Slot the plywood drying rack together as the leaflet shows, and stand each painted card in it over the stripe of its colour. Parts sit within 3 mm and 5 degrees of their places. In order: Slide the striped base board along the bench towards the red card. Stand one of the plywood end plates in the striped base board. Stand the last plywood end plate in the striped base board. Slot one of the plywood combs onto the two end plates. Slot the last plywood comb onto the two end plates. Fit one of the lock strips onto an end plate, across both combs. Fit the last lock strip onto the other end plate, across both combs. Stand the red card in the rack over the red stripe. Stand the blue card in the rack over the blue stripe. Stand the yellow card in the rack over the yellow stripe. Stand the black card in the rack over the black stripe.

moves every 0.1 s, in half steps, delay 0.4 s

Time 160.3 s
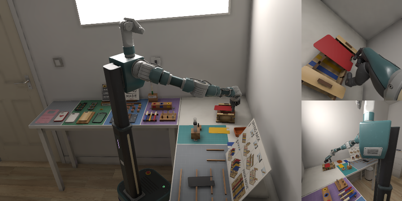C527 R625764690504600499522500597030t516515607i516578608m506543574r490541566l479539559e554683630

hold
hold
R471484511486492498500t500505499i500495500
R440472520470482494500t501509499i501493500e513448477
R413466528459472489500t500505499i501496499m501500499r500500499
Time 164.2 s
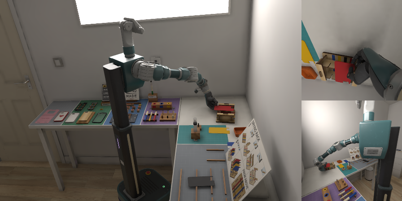C527 R600765708565529430480596522000t517534607i519555608m506544574r490540566l478539560e547680679

Rt501509494i502490493m500500497r500500497l501500497
Rt502513492i503487491m500500497
Rm500500497r500500497l501500497
Rt501513493i502487492m500500497r500500497l501500497
R496498499499500499500t502513493m500500497
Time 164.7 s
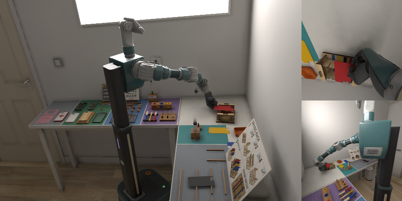C527 R600765708565529430480596521000t517537606i519552608m506544573r490540565l479539559e547680679

R497492500495500487500m500500497r500500497l500500498
R497484500491502475500m500500497l500500498
R497472500496504469500e500502497
R499462499506504470500m500500497r500501497l500501498e516492474
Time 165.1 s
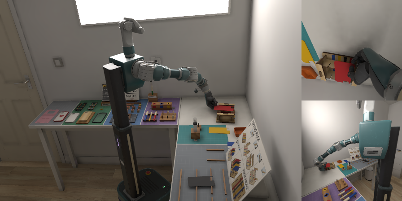C527 R600765708565529430480596521000t518537606i519551608m506544569r490540562l479539555e547680679

R501460496527502474500e538470442
R503462497549500477500
R503464497562500481500m500501498r500501499l500501499
R500466497564498481500
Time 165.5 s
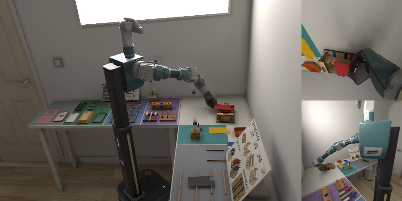C527 R600761709568516428497598519000t518537606i520550607m506544566r490540559l479539553e547680681

R500468497564498481500
R500470497562500481500r499501499l500501499
R503470497562500481500
R501472496563498480500
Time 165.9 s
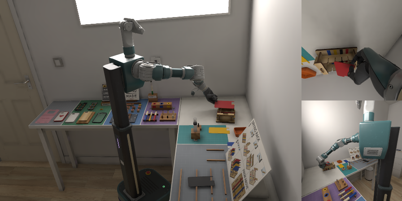C527 R602754708571529436511585551000t518537606i520550607m506544563r490541557l478541552e556672665

R503472494564498481500
R503474494564498481500e489516421
R504474493562498481500
R503478494559498481500
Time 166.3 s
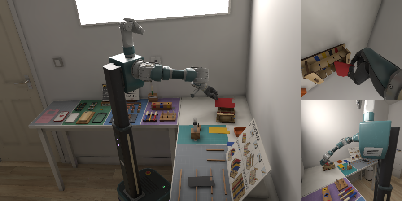C527 R602749708577544453520552583000t518537606i520550607m506545563r490542556l478542551e559668645

R501492496548500484500
R499508499532500489500
R500510500517500494500
R499504501
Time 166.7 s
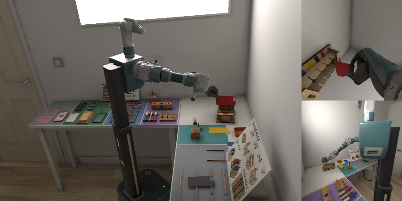C527 R603744708583550476523509597000t518537606i520550607m506545563r490542556l478542551e557671628

hold
R497500500499500499500
hold
hold
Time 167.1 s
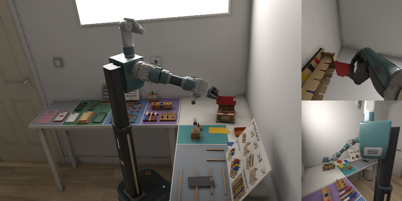C527 R604745708586549486523487596000t518537606i520550607m506545563r490542556l478542551e554677622

hold
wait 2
R499498501
hold
hold
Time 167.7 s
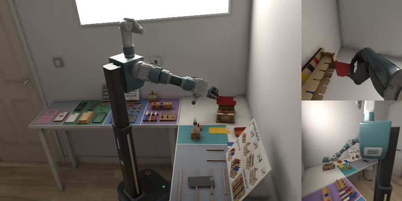C527 R604745708586548486523487597000t518537606i520550607m506545563r490542556l478542551e554677622

hold
R499504499
R499508499
R497516500
R499520501501500499500
R499520501
R499516499
R497514500
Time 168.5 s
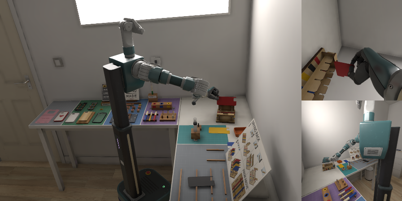C527 R604746708586548486523487597000t518537606i520550607m506545563r490542556l478542551e554677622

R497516500
R496518502e500506511
R497518500
R497514500
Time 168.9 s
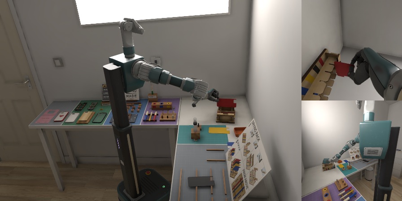C527 R604751708587548486523487596000t518537606i520550607m506545563r490542556l478542551e554680623

R497510500
R497504500
hold
hold
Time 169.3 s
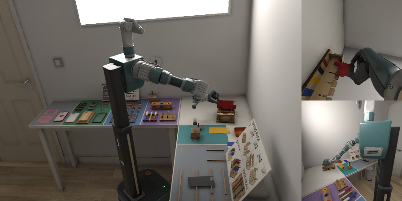C527 R605754708587548486523487596000t518537606i520550607m506545563r490542556l478542551e553681625

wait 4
Rt501507496i501494496
Rt500499500i500499500
Ri500501500
Rt500498500i500502500
Rt500498500i500503501
Rt500497500i500503500
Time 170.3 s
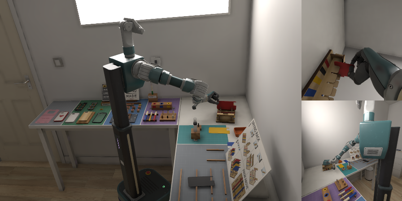C527 R604755708587548486522487597000t518537606i520550607m506545563r490542556l478542551e553682625

Rt500494500i499510500m500499504r500500503l500499503
Rt500496500m500499506r500499504
Rt500499500m500500506r500498507l501498506
Rt500502500i499502500m500500506l501499503
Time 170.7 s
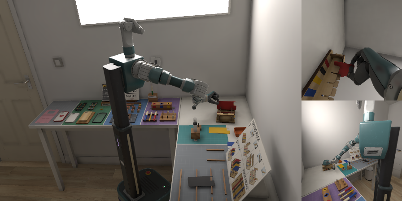C527 R604755708587548486522487597000t517535606i520552608m506545563r490542556l478542551e553682625

R492496500m500500506r500500504l501498503
R482490502r500500502l501499503
R475486504r500500502
R472484504r500500502
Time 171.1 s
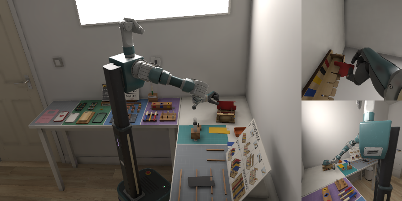C527 R604755708587548486522487597007t517531606i519562608m506544569r490541561l478540555e553682625

R477486504l500500501
hold
hold
hold
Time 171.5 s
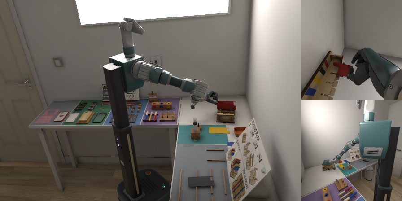C527 R601754708587548487522487597005t517532606i518562608m506544574r490540565l479539559e553682625

hold
hold
hold
R497482497501502499500t500494502i499506500
R497466489506508500500t499489501i498511500
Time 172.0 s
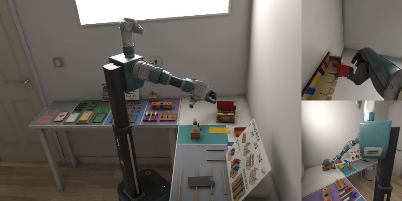C527 R599752708587548486522487597005t517533606i518562608m506544574r490540566l479539559e553682624

R497462465520528499500t498486501i498515500
R495474441534546499500t498489501e491512483
R495480427545556499500t498493500e487520482
R498480424552558500500e485520478
R499480422557560501500t500498499e484520476
R499482422555560502500e487512476
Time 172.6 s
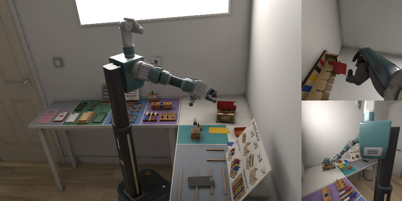C527 R599747705585549482530481593020t517523607i517572608m506544574r490540566l479539559e553681622

R499484422554558507500
R500486421553558508500t501500500
R500488418553558511500
R499490419550556514500
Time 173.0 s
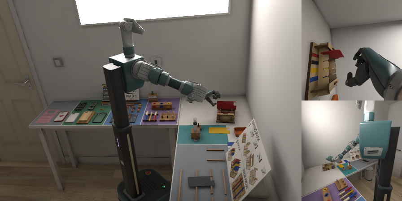C527 R599744689575558469563453562030t515516607i516578608m506544574r490540566l479539559e550684617

R500492421546554516500
R500494421542554517500
R500494421540554519500e489470459
R500496418537554519500e489466459
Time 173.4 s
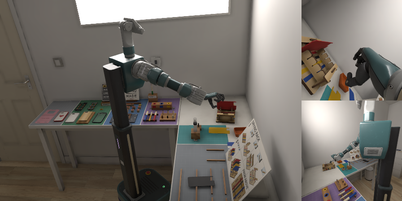C527 R599742673557575467581443511030t516515607i516578608m506544574r490540566l479539559e547685610

R502500419533554520500e489466462
R500508418529554522500
R499518419525554520500
R499530419519554521500
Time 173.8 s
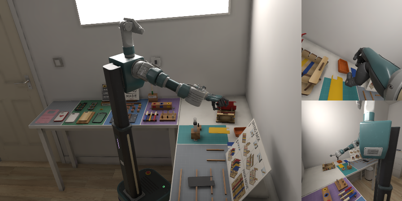C527 R598742656536590475582457462030t516515607i516578608m506544574r490540566l479539559e544681601

R500544421515556519500
R500554421510556518500
R499564422505556515500
R499570422502558513500
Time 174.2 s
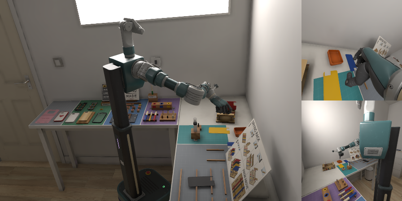C527 R598744640515598486564479426030t516515607i516578608m506544574r490540566l479539559e541675594

R499574422505558510500
R498574424504556507500
R497566442506542503500
R497556465507526501500
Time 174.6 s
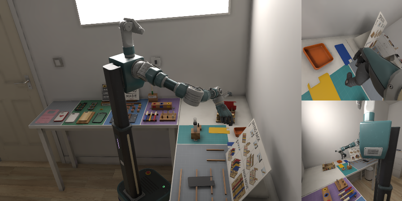C527 R598755623498600491532492405030t516515607i516578608m506544574r490540566l479539559e540676593

R498532484
R497510497501502499500
R497498500
hold
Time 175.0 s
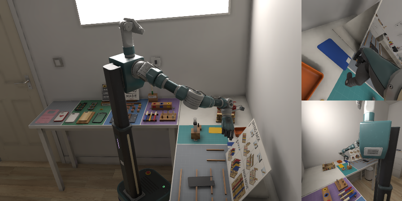C527 R597770609490599497495496400030t516515607i516578608m506544574r490540566l479539559e540683597

hold
hold
hold
R496508502
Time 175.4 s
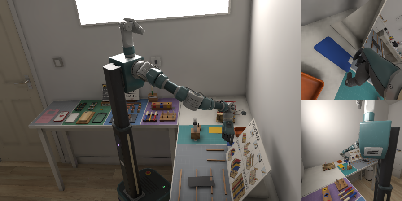C527 R597774607490600500490499401030t516515607i516578608m506544574r490540566l479539559e540685598

R494518500500500503500
R494528500
R497526500
R497520500
R497510500
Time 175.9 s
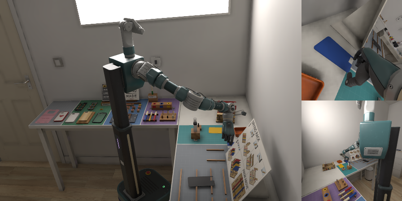C527 R597775607490600499490498401030t516515607i516578608m506544574r490540566l479539559e540685599

R496504502
R496504502501500501500i500501500e503498506
hold
hold
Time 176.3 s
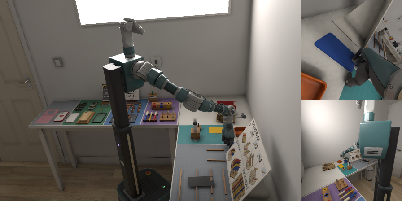C527 R597780606489599499490498401030t516515607i516578607m506544574r490540566l479539559e540689601

R494502500t500502500i500498501
Rt500505500i500495501
hold
Rt501505500i501495501
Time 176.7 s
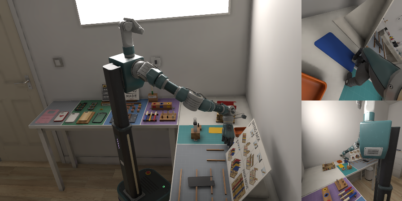C527 R597780607488599500490499401030t516516607i516578607m506544574r490540566l479539559e541688602

Ri501495501
hold
R496502504t500502499i500495500
Ri500495500
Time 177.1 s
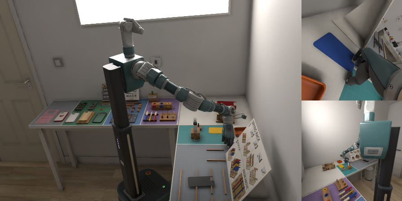C527 R597780606488599499490498401024t516520607i516574607m506544574r490540566l479539559e541688602

Rt500497499i500499500
Rt500503499i501495499m500500499r500500499l500501499
Rt500510497i501490496m500500497r500500497l501500498
R496498504t501516496i503485495l501500497
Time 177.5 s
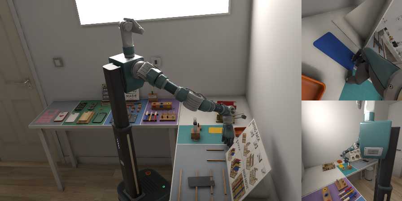C527 R597780606488599499490498401020t517522607i517570607m506544574r490540566l479539559e541688602

Ri503485494m500500497r500500497l501501497
R497494503t501515495i503484494m500500497r500500497l501500497
R497486503501500499500m500500497l500500498
R497474500m500500497r500500497l500500498
R496468499
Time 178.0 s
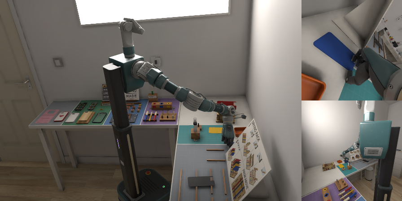C527 R597780606488599500490498401020t517522607i517569608m506544571r490540563l479539557e541688602

R496470499t500516494i502485492m500500497r500501497l500501498
R496482502
R499490501m500500497r500501498l500501498
hold
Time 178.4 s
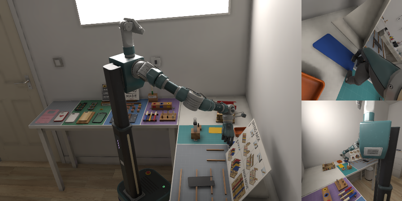C527 R597777607489599500490499401020t518522607i518569608m506544567r490540560l479540554e540687600

R497498500
Rm500501499r500501499l500501499
hold
hold
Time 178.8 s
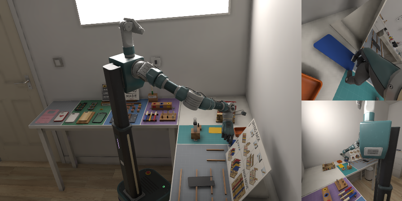C527 R597774607489599500490499401020t518522608i517569608m506544564r490541557l478541552e540684598

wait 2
R497480500
R499462504500496500500
R503442517501478501500
R510434534503458503500
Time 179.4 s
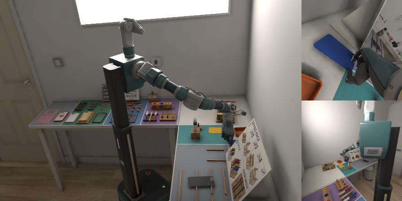C527 R596774607489599500490499401020t518522608i517569608m506545563r490542556l478542551e540684598

R513430548504442504500
R514432555504434504500
R516436556504430504500
R516440556504430504500
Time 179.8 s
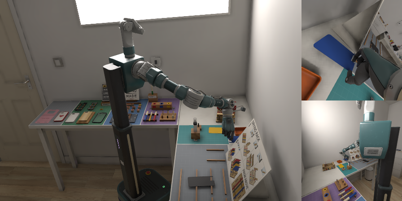C527 R597766609488599500500500400020t518522608i517569608m506545563r490542556l478542551e540681595

R516448556506430505500
R516456556506430505500
R516466556506432505500
R516478556504432504500
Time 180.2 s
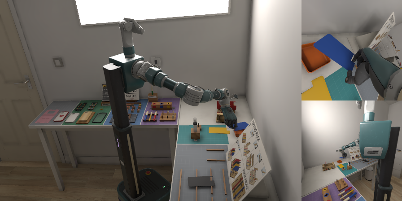C527 R601753620485599497545504411020t518522608i517569608m506545563r490542556l478542551e540674591

R517490557504430504500e503490500
R517496557504430504500
R516496556506430505500
R514498555507430504500
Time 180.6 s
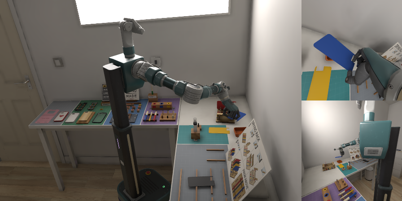C527 R605745631483598493581510442020t518522608i517569608m506545563r490542556l478542551e539670589

R516498556507432504500
R516500556506432503500
R515506558504430504500
R516512556504430504500
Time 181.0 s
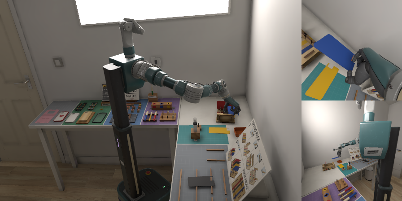C527 R609744642483598488598515489020t518522608i517569608m506545563r490542556l478542551e540669590

R516518556506430505500
R516524556507430504500
R514526555506430503500
R514526555506430503500
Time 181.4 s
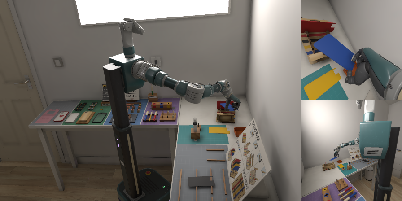C527 R613745654486598484591519537020t518522608i517569608m506545563r490542556l478542551e542671593

R514524555504430504500
R513526551504432504500
R510530539504448501500
R504534525503468500500
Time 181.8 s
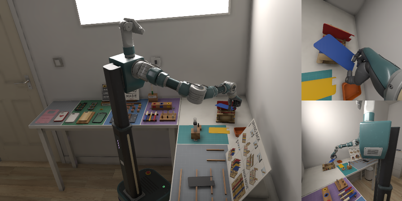C527 R617751665491598483562519576020t518522608i517569608m506545563r490542556l478542551e546677602

R499522510501484499500
hold
hold
hold
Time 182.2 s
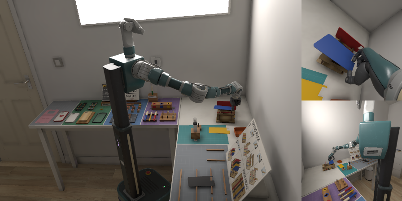C527 R620757675494598483526518595020t518522608i517569608m506545563r490542556l478542551e551684618

Rt499516493i503484492r499501499
hold
hold
hold
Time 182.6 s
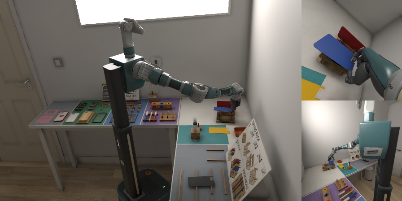C527 R620759675495598483521517596020t518522608i517569608m506545563r490542556l478542551e551686621

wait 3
R496502502
R494508500499502499500
R493516502
R492518500499502499500
R494516500
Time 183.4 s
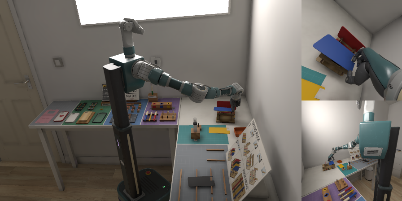C527 R620759675495598483521517596020t517522608i517569608m506545563r489543556l478542551e551686621

R497508500499500499500
Re503496508
R496498502
hold
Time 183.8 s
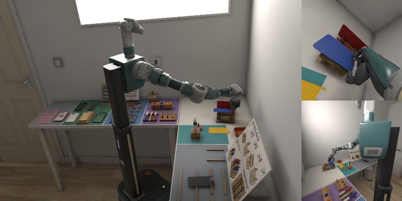C527 R620762675496598483523518596020t517522608i517569608m506545563r489543556l478542551e551687622

hold
Rt499512496i502488495
Rt500504499i501496499
Rt500499500i500501500
